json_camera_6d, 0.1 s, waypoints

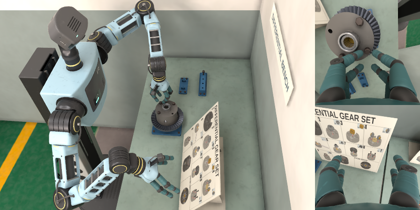R 46 255 1057, 76 36 54, 12 74 -66, 112, tips 18 -66 131, 19 65 131, -19 65 132, -19 -66 131. L 21 -36 1471, 9 65 75, -92 -24 31, 18, tips 19 17 131, 19 -17 131, -19 -17 131, -19 17 131. Base. Camera 1223, -8 -66 -75
{"right": {"position": [0.046, 0.255, 1.057], "rotation": [0.635, -0.572, -0.519, 0.124, 0.739, -0.663], "gripper": 0.112, "thumb": [0.018, -0.066, 0.131], "index": [0.019, 0.065, 0.131], "middle": [-0.019, 0.065, 0.132], "ring": [-0.019, -0.066, 0.131]}, "left": {"position": [0.021, -0.036, 1.471], "rotation": [-0.382, 0.718, -0.581, -0.920, -0.235, 0.314], "gripper": 0.018, "thumb": [0.019, 0.017, 0.131], "index": [0.019, -0.017, 0.131], "middle": [-0.019, -0.017, 0.131], "ring": [-0.019, 0.017, 0.131]}, "base": [0.000, 0.000, 0.000]}

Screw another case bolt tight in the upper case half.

{"right": {"position": [0.046, 0.255, 1.057], "rotation": [0.635, -0.572, -0.519, 0.124, 0.738, -0.663], "gripper": 0.111, "thumb": [0.018, -0.066, 0.131], "index": [0.019, 0.065, 0.131], "middle": [-0.019, 0.064, 0.132], "ring": [-0.019, -0.065, 0.131]}, "left": {"position": [0.006, -0.035, 1.472], "rotation": [0.476, 0.632, -0.612, -0.875, 0.409, -0.259], "gripper": 0.017, "thumb": [0.019, 0.017, 0.131], "index": [0.019, -0.017, 0.131], "middle": [-0.019, -0.017, 0.131], "ring": [-0.019, 0.017, 0.131]}, "base": [0.000, 0.000, 0.001]}
